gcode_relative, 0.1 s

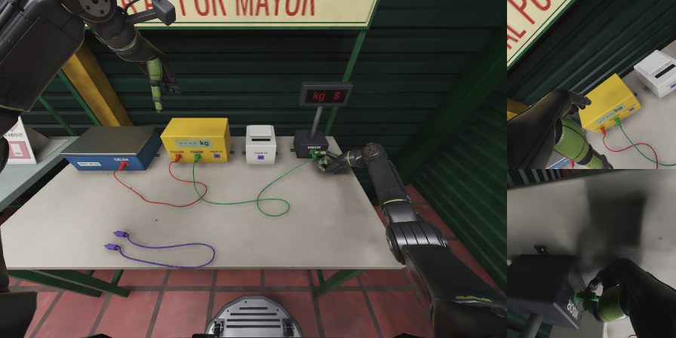R 677 -279 847, 69 72 -4, -11 5 -99, 0, tips 14 38 124, 18 60 126, 7 45 63, -10 43 56, -22 42 52. L 545 221 1159, 0 0 -100, -100 0 0, 96, tips 15 12 123, 21 -106 124, 4 -106 125, -13 -107 122, -28 -104 102. Base. Camera 103 -1 1342, 70 0 -71, 0 -100 0

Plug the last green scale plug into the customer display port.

T1 G91 G1 X0.3 Y0.1 Z0.2
